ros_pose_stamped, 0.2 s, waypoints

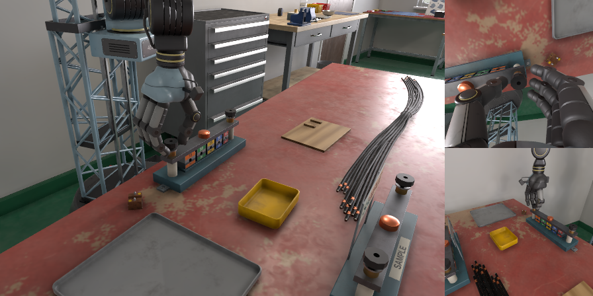R 465 -476 122, -3 -4 -100, -50 -87 5, 43, tips 0 -35 176, 30 31 178, 0 32 178, -30 31 178. Camera 812 -1107 477, -29 84 -47, 94 34 3
pose: {position: {x: 0.4651, y: -0.4757, z: 0.1217}, orientation: {x: 0.966, y: -0.257, z: -0.010, w: 0.026}}
gripper: {position: 0.0433}
thumb: {thumb_x: 0.0000, thumb_y: -0.0347, thumb_z: 0.1758}
index: {index_x: 0.0303, index_y: 0.0315, index_z: 0.1783}
middle: {middle_x: 0.0000, middle_y: 0.0320, middle_z: 0.1784}
ring: {ring_x: -0.0303, ring_y: 0.0312, ring_z: 0.1782}

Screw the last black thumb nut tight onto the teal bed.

pose: {position: {x: 0.4648, y: -0.4758, z: 0.1217}, orientation: {x: 0.999, y: -0.042, z: -0.007, w: 0.021}}
gripper: {position: 0.0428}
thumb: {thumb_x: 0.0000, thumb_y: -0.0345, thumb_z: 0.1758}
index: {index_x: 0.0303, index_y: 0.0318, index_z: 0.1784}
middle: {middle_x: 0.0000, middle_y: 0.0321, middle_z: 0.1783}
ring: {ring_x: -0.0303, ring_y: 0.0313, ring_z: 0.1778}
